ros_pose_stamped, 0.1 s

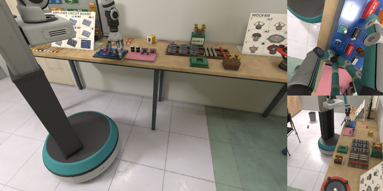R 455 8 825, 0 0 -100, 100 -2 0, 13, tips 0 -15 146, 100 -32 139, 7 10 145, -9 14 147, -98 -32 141. Base. Camera -81 -889 1239, 52 58 -63, 74 -67 -1
pose: {position: {x: 0.4551, y: 0.0075, z: 0.8248}, orientation: {x: 0.714, y: 0.700, z: -0.001, w: 0.001}}
gripper: {position: 0.0132}
thumb: {thumb_x: 0.0000, thumb_y: -0.0148, thumb_z: 0.1459}
index: {index_x: 0.0999, index_y: -0.0322, index_z: 0.1395}
middle: {middle_x: 0.0069, middle_y: 0.0104, middle_z: 0.1452}
ring: {ring_x: -0.0093, ring_y: 0.0136, ring_z: 0.1469}
little: {little_x: -0.0978, little_y: -0.0319, little_z: 0.1406}
base: {forward: 0.0000, left: 0.0000, turn_left: 0.000}

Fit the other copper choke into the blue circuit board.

pose: {position: {x: 0.4544, y: 0.0064, z: 0.8259}, orientation: {x: 0.708, y: 0.706, z: 0.008, w: 0.003}}
gripper: {position: 0.0000}
thumb: {thumb_x: 0.0000, thumb_y: -0.0117, thumb_z: 0.1443}
index: {index_x: 0.0980, index_y: -0.0317, index_z: 0.1407}
middle: {middle_x: 0.0052, middle_y: 0.0078, middle_z: 0.1433}
ring: {ring_x: -0.0075, ring_y: 0.0108, ring_z: 0.1456}
little: {little_x: -0.0978, little_y: -0.0320, little_z: 0.1405}
